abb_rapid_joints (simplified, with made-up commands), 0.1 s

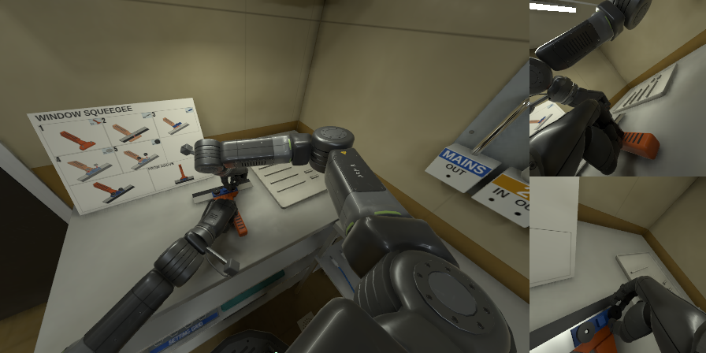R joints 94 42 -95 100 56 -104 121, 536 -276 838, 0 0 -100, 41 -91 0, 19, tips 14 29 124, 26 63 125, 4 64 125, -10 40 60, -22 40 55. L joints 48 7 -70 105 10 -40 32, 422 -218 831, 32 -52 -79, -41 68 -61, 0, tips 21 -44 80, 17 -51 125, 6 -44 74, -10 -40 66, -22 -39 60. Torso joints 209. Base. Head -39 36. Camera 124 -55 1302, 55 -50 -67, -62 -78 8
T_ROB_R: MoveAbsJ [94.4,42.5,-95.2,99.9,55.5,-103.8,121.2], v10, fine, tool0;
T_ROB_R: g_MoveTo 19.4;
T_ROB_R: Set_thumb [13.6,29.0,124.2];
T_ROB_R: Set_index [26.0,62.5,125.4];
T_ROB_R: Set_middle [4.0,64.3,125.2];
T_ROB_R: Set_ring [-9.8,40.0,60.4];
T_ROB_R: Set_little [-21.6,39.7,54.9];
T_ROB_L: MoveAbsJ [47.7,7.4,-69.6,104.7,10.1,-39.8,31.9], v10, fine, tool0;
T_ROB_L: g_MoveTo 0.0;
T_ROB_L: Set_thumb [21.2,-44.3,80.4];
T_ROB_L: Set_index [16.7,-50.7,125.3];
T_ROB_L: Set_middle [6.2,-43.5,74.4];
T_ROB_L: Set_ring [-10.2,-40.0,65.9];
T_ROB_L: Set_little [-22.4,-39.1,59.7];
Set_torso [209.4];
Set_base [0.0,0.0,0.0];
Set_head [-38.8,36.4];

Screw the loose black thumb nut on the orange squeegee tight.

T_ROB_R: MoveAbsJ [95.0,50.1,-96.2,107.9,49.7,-89.9,101.5], v400, fine, tool0;
T_ROB_R: g_MoveTo 21.3;
T_ROB_R: Set_thumb [14.6,28.0,123.2];
T_ROB_R: Set_index [26.0,64.5,124.4];
T_ROB_R: Set_middle [4.0,66.3,124.2];
T_ROB_R: Set_ring [-9.9,40.2,60.7];
T_ROB_R: Set_little [-21.3,39.7,55.4];
T_ROB_L: MoveAbsJ [47.5,7.5,-70.0,104.0,10.1,-39.8,31.8], v80, fine, tool0;
T_ROB_L: Set_thumb [22.0,-43.7,80.3];
T_ROB_L: Set_index [16.7,-48.0,123.4];
T_ROB_L: Set_middle [6.2,-43.7,74.9];
T_ROB_L: Set_ring [-10.2,-40.0,65.8];
T_ROB_L: Set_little [-22.4,-39.1,59.6];
Set_base [0.0,0.1,0.0];
